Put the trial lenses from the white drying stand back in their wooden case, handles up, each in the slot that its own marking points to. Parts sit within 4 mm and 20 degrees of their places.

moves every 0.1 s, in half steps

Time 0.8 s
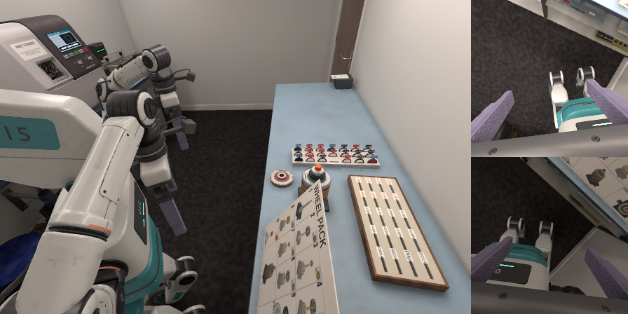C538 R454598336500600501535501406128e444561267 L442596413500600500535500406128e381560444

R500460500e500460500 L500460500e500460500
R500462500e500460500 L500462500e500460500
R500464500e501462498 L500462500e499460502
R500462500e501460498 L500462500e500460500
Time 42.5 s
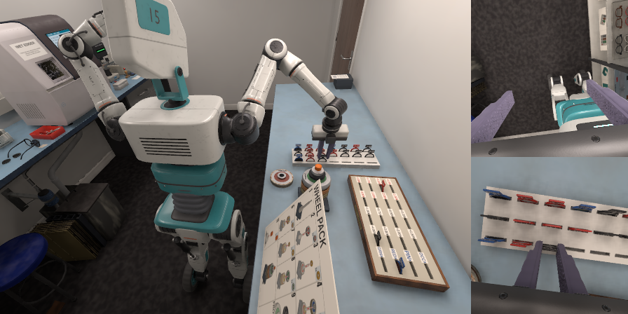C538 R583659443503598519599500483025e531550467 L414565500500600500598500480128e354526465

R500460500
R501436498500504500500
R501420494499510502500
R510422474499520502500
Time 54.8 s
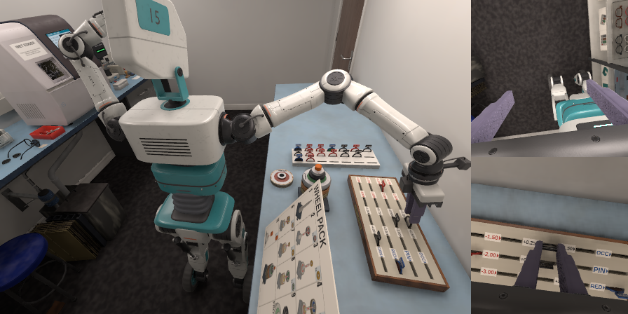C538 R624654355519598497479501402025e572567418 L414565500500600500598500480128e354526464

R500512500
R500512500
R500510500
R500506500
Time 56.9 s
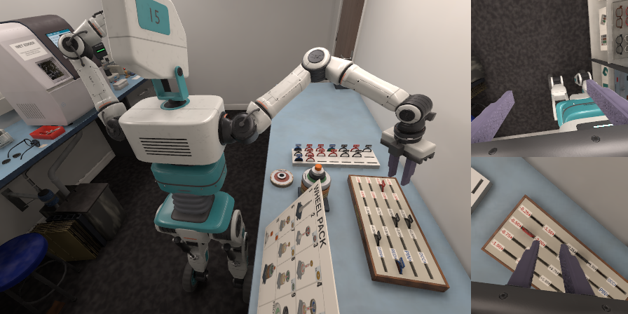C538 R624638385519598500537493408036e560554438 L414565500500600500598500480128e354526464

R501488603504446497500e465468527
R499496604505446498500e467470517
R497504603505446498500
R496510605506450501500
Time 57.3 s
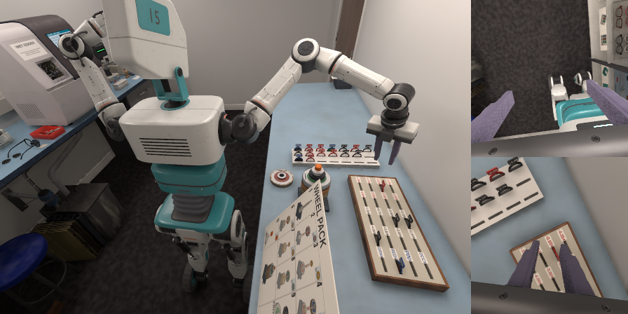C538 R623637408519598511572494431036e553548444 L414565500500600500598500480128e354526464

R497514603505454503500
R498516601505454504500
R499518599502458505500
R504520597500462504500
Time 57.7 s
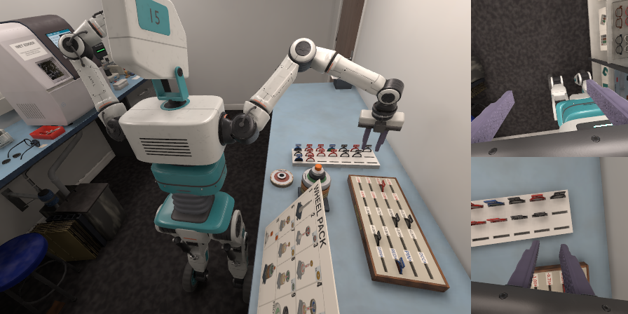C538 R623641431511598519592498460036e551549448 L414565500500600500598500480128e354526464

R505528582498468504500
R503538563498474504500
R501542538499482502500e514520503
R502540519500486500500
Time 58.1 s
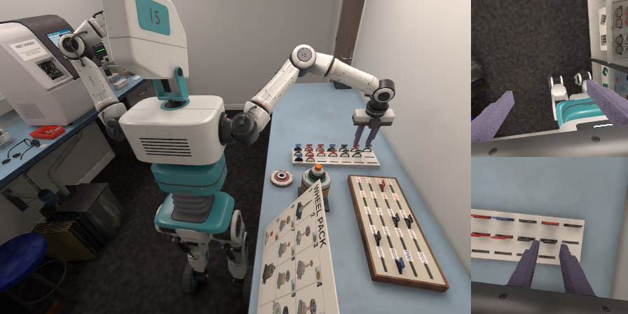C538 R623648445504598518598500480036e553555451 L414565500500600500598500480128e354526464

R501526507500492500500
hold
hold
hold
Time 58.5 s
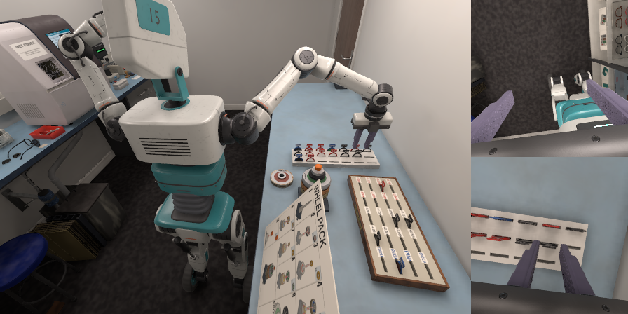C538 R624652446503598519599500483036e554556451 L414565500500600500598500480128e354526464

R500516500
R500534500
R501534498
R501522498502500501464
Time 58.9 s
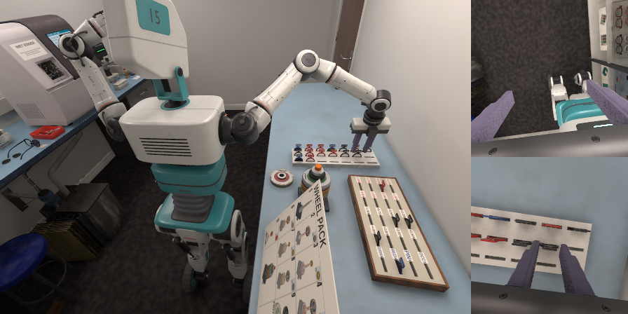C538 R624658446503598519599500483036e555558451 L414565500500600500598500480128e354526465

R500510500
hold
hold
R500496500
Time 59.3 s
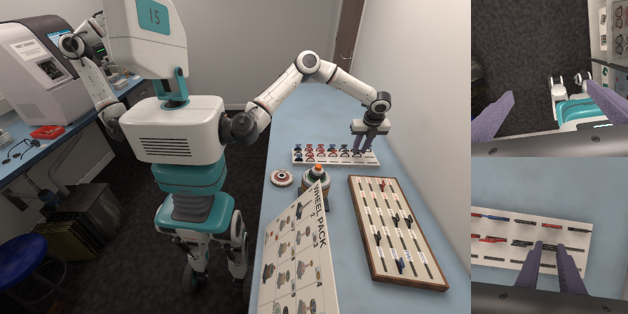C538 R624658446503598519599500483025e556559451 L414565500500600500598500480128e354526465

R500476500
R498450499
R498426495500506500500
R497416483502514501500
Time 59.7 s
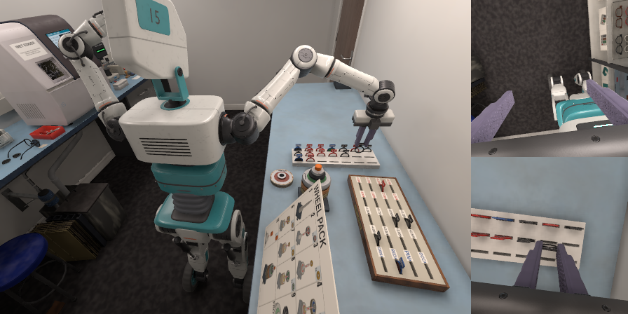C538 R623646445504598519598500480025e553555451 L414565500500600500598500480128e354526465

R493426454504524500500
R487444425504532500500
R486462409505538498500e493464468
R486478400505540498500
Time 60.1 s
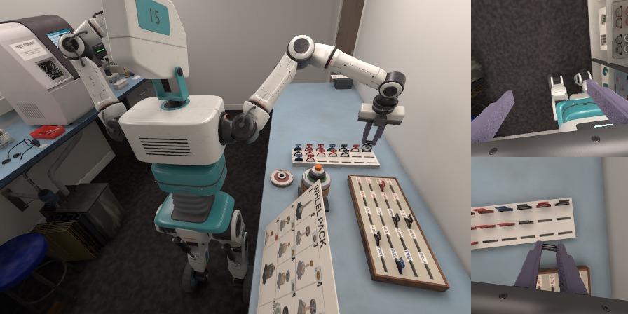C538 R621634428511597522590500455025e550546446 L414565500500600500598500480128e354526465

R486488396503542499500
R486494396501544498500
R489496395497546496500
R490498393495546497500
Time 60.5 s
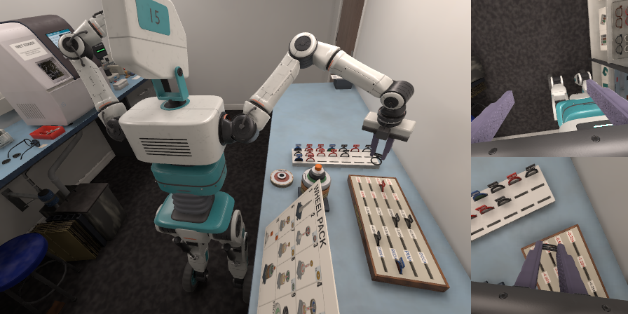C538 R618633404519597517569499428025e551544441 L414565500500600500598500480128e354526465

R491500391494546499500e518506477
R493502390495548502500e522510473
R493504390495548502500
R493502390495546502500
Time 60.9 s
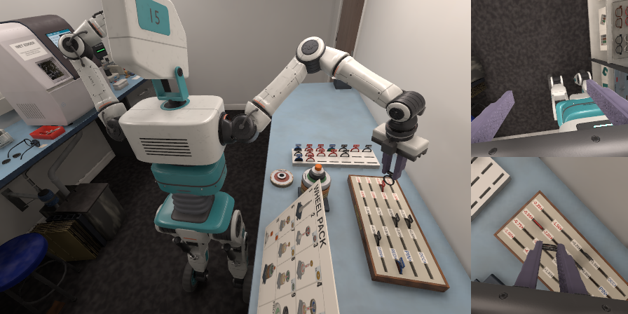C538 R616633380523597506538496408025e556546435 L414565500500600500598500480128e354526465

R492502392496546503500
R492504394498544504500
R489506395501542503500
R486510396501540503500
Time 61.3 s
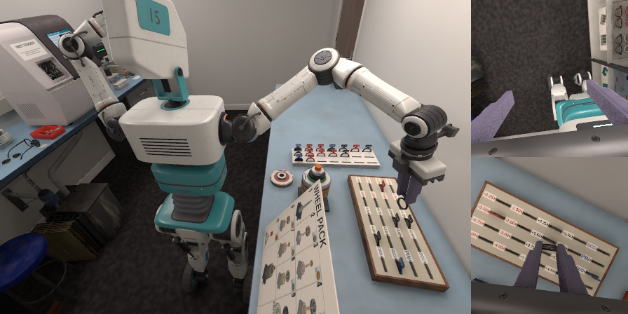C538 R614634356520598498506497400025e564552424 L414565500500600500598500480128e354526465

R486522400502538501500
R487536412504534500500
R492548438503528499500
R496554467500520500500
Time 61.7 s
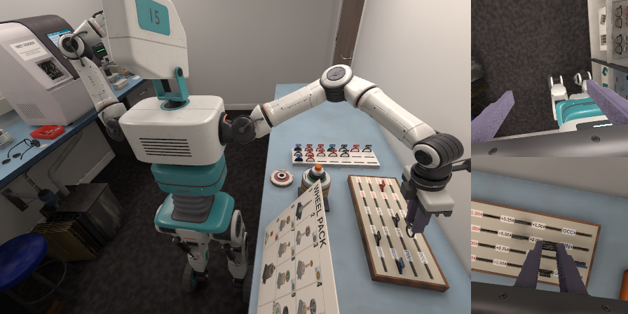C538 R612643340519598497482500402025e570561411 L414565500500600500598500480128e354526465

R498550486500510500500
R499540497
R500522500
R500506500
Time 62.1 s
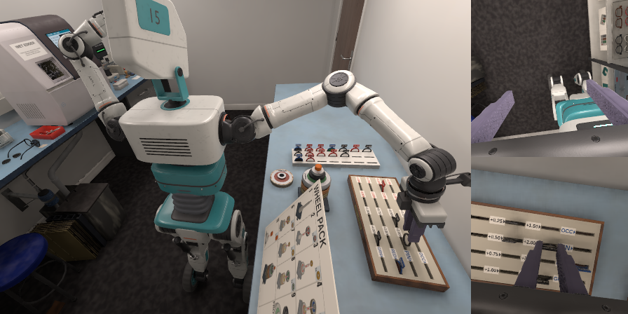C538 R612650338519598496479500402025e571564409 L414565500500600500598500480128e354526465

hold
hold
hold
R499504502
R499508502
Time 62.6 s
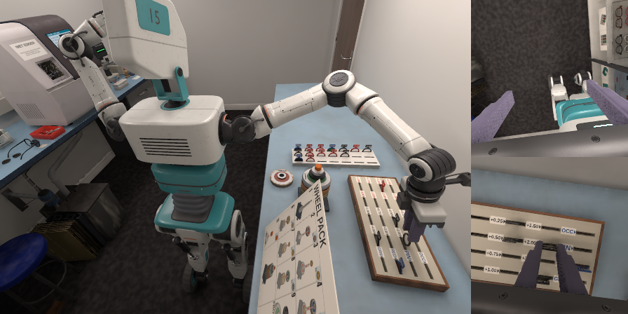C538 R612651339519598496479500402025e571564409 L414565500500600500598500480128e354526464

R499510502
R500510500
R500510500
R500510500
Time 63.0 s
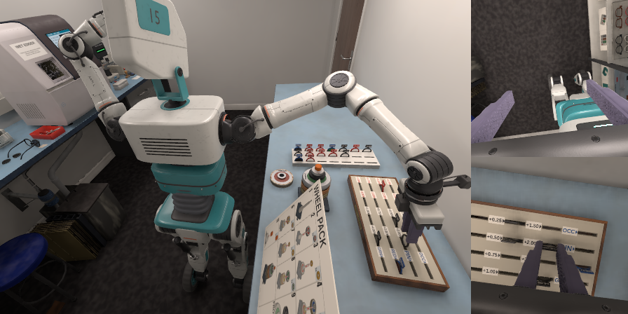C538 R612653339519598496479500402025e572565408 L414565500500600500598500480128e354526464

R500512500
R500512500
R500512500
R500510500
